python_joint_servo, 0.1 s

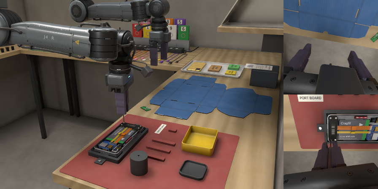R joints 4 6 -20 86 -71 -83 -100, 362 -102 73, 0 0 -100, 19 -98 0, 12. L joints -17 -1 2 114 1 -97 -3, 330 260 140, 0 0 -100, 0 -100 0, 94. Torso joints 708. Base. Camera 765 -754 426, -42 83 -37, 89 45 -2
right.servo_j([0.077, 0.101, -0.351, 1.492, -1.234, -1.444, -1.754])
right.gripper.move(0.012)
left.servo_j([-0.304, -0.012, 0.042, 1.997, 0.011, -1.693, -0.056])
left.gripper.move(0.094)
torso.move(0.708)
base.move(0.000, 0.000, 0.000)

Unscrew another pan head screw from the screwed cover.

right.servo_j([0.045, 0.071, -0.307, 1.514, -1.176, -1.484, -1.656])
right.gripper.move(0.000)
left.servo_j([-0.305, -0.012, 0.042, 1.997, 0.011, -1.693, -0.055])
